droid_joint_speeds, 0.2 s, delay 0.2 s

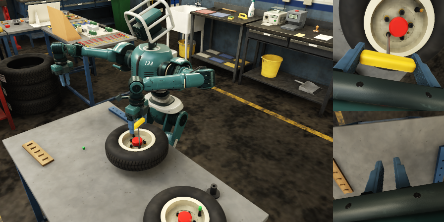R joints 93 64 -71 106 -82 111 135, 419 -322 243, 0 1 -100, -100 3 0, 20. L joints 127 55 -119 103 -69 88 140, 445 282 225, 0 -1 -100, -99 -14 0, 84. Torso joints 410. Base. Camera 1142 1002 922, -66 -53 -53, -63 78 1

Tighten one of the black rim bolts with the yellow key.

[0.01, 0.00, 0.00, 0.00, 0.00, 0.01, 0.00, 0.82, -0.08, 0.01, 0.11, 0.00, -0.04, 0.07, -2.18, 0.32, -0.003, 0.000, 0.000, 0.00]
